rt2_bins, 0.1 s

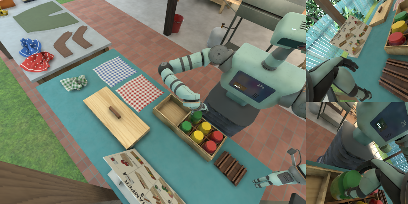R 324 -127 923, -1 0 -100, -80 60 1, 48, tips 13 8 105, 19 68 105, 3 70 105. L 437 271 968, -1 0 -100, -88 48 0, 66, tips 13 0 104, 18 -78 105, 4 -78 105. Base. Camera 843 -75 1646, -44 -33 -83, -68 73 7

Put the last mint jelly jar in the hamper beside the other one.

0 128 128 126 128 128 128 150 128 128 128 128 128 128 128 128 128 128 128 128 128 128 128 47 128 128 128 128 128 128 128 128 128 128 128 128
